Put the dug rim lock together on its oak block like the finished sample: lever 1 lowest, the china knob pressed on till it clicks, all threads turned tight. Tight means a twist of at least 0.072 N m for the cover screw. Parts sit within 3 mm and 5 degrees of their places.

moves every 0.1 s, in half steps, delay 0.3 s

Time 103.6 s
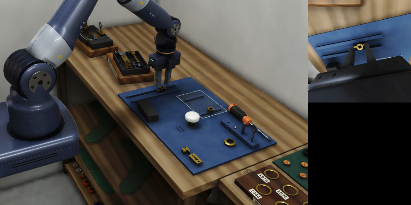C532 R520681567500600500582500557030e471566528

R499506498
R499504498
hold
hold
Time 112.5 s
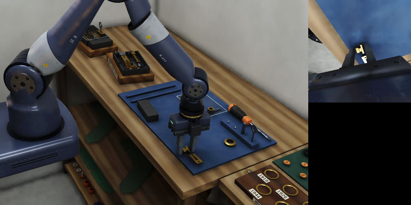C532 R535687479499600500594500535030e482563484

hold
hold
R498500499
hold
hold
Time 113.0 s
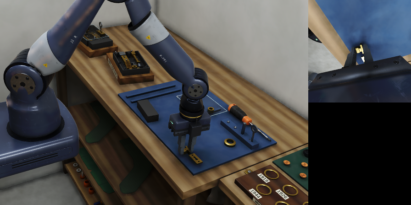C532 R535687479499600500593500535020e482563484

R498490499
R498476501
R493450513
R484432529
R470434558500502500500
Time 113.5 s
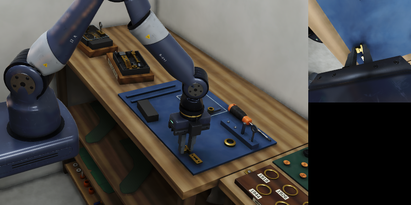C532 R535686479499600500594500535019e482563484

R457450586
R448472606
R441490617
R439498623500502500500
